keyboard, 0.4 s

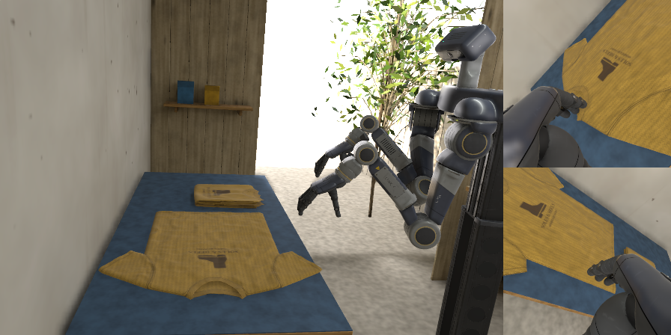R 341 397 1498, 0 100 0, -99 0 12, 96, tips 15 -12 123, 21 106 124, 4 106 125, -13 107 122, -28 104 102. L 247 444 1210, 0 100 0, 99 0 -12, 96, tips 15 12 123, 21 -106 124, 4 -106 125, -13 -107 122, -28 -104 102. Base. Camera 1494, 2 25 97, 100 -7 0

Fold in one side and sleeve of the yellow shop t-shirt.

R> w1 L> w1 B 105 -45 4.9
